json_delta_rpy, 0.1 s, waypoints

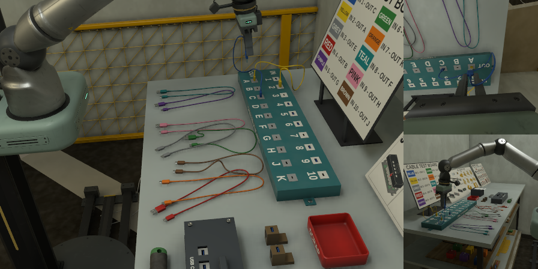R 640 179 137, 10 -2 -99, 0 100 -2, 14. Camera 432 -1041 656, 3 83 -55, 100 -7 -5

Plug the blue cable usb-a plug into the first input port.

{"arm": {"position": {"x": 79.9, "y": 8.7, "z": -4.5}, "rotation": {"roll": -2.3, "pitch": -2.3, "yaw": 0.1}, "grip": 0.04}}
